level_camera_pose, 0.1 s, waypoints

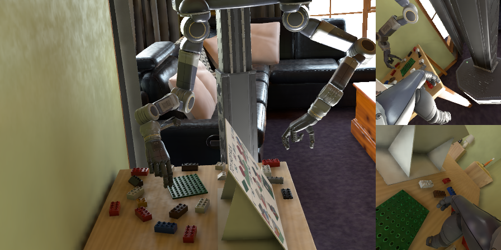R -137 712 1524, 0 100 0, 31 0 -95, 76, tips 15 1 125, 24 92 125, 6 92 125, -10 40 66, -22 39 59. L 383 712 1746, 0 100 0, 98 0 -19, 76, tips 15 -1 124, 24 -92 125, 6 -93 125, -10 -40 66, -22 -39 59. Base. Camera 777, -2 32 95, 100 8 0
R466678631500600500531500405076t500500500i500500500m500500500r500500500l500500500 L596678686500600500598500481076t500500500i500500500m500500500r500500500l500500500 B500500500

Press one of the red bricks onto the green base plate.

R466678631500600500530500405077r500501500 Ll501500500 B498482511
